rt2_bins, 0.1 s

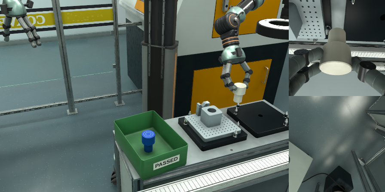R 657 -237 312, 0 0 -100, 0 100 0, 126, tips 0 -75 146, 12 74 147, -12 74 147. L 384 520 163, 41 38 -83, -69 72 -1, 36, tips 0 26 145, 12 -26 146, -12 -27 146. Camera 1336 587 602, -79 -38 -48, -43 90 0

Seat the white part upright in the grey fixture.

0 128 128 128 128 128 128 0 128 128 128 128 128 128 128 128 128 139 119 129 127 129 114 212 128 128 128 128 128 128 128 128 128
